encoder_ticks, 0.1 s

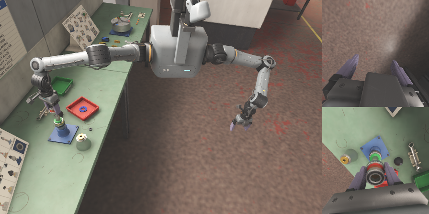R joints 120 26 100 84 68 30 9, 295 -711 1128, -1 0 -100, -54 -84 0, 50. L joints -10 81 -11 119 -75 -18 117, 297 444 917, 0 0 -100, 0 -100 0, 94. Torso joints 498. Base. Camera 1147 -259 2043, -68 12 -72, 9 99 8
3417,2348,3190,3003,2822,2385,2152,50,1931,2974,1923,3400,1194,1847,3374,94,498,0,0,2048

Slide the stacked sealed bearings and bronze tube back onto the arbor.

3394,2354,3209,3006,2808,2363,2146,40,1932,2973,1922,3400,1193,1847,3374,94,498,0,0,2048
